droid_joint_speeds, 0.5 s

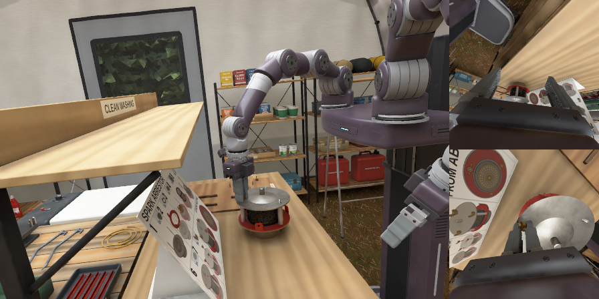R joints -33 64 12 61 0 43 -101, 498 94 920, 1 1 -100, -72 -69 -1, 13. L joints 74 24 48 88 29 46 -159, 212 437 968, 24 -43 -87, 86 50 -1, 94. Torso joints 819. Base. Camera 554 886 1271, -2 -97 -23, -99 5 -10

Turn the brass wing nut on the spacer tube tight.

[-0.01, -0.01, 0.02, -0.02, -0.03, 0.01, 2.28, 1.00, 0.00, 0.00, 0.00, 0.00, 0.00, 0.00, 0.00, 0.00, 0.000, 0.000, 0.000, 0.000]
